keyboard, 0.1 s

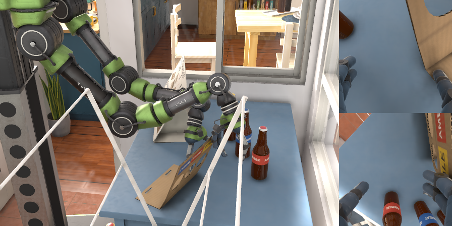R 182 742 1134, -6 100 5, -69 -7 72, 88, tips 0 -53 146, 12 52 147, -12 52 147. L 123 892 1289, 38 80 -46, -92 27 -30, 126, tips 0 72 146, 12 -71 146, -12 -71 146. Camera 1730, -1 46 89, 100 3 0

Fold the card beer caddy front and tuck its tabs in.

R> a19 r1 w12 i1 q1 j1 L> x15
